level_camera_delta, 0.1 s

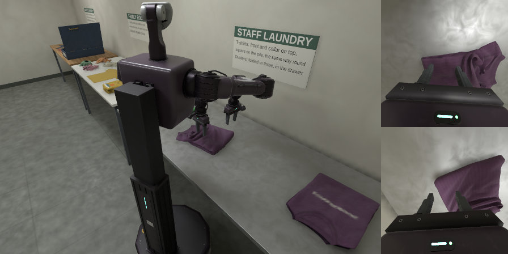R 240 746 1234, -5 100 8, -80 1 -59, 55. L 39 754 1124, 1 100 -2, -58 2 81, 55. Base. Camera 1693, -2 54 84, 100 4 0

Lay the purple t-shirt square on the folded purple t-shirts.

R502502500499482499500 L507503498501498500500 B500500500
